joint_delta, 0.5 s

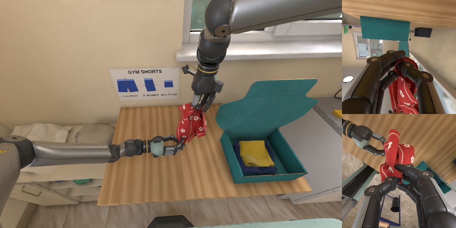R joints 138 24 -128 110 -60 35 -142, 497 -134 345, 0 0 -100, 68 -73 0, 0, tips 0 -4 143, 23 1 145, 0 13 148, -23 2 145. L joints 63 37 -117 95 22 23 -31, 471 -73 122, 11 -99 -13, 99 11 0, 0, tips 0 5 145, 23 3 143, 0 -10 149, -23 5 143. Torso joints 835. Base. Camera 134 -5 720, 66 -4 -75, -6 -100 0

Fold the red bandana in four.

R483516525520479476694500t500507497i500500500m500490496r500501500 L660601441645360432518500t500485492i500500500m500515494r500500500 B500500500
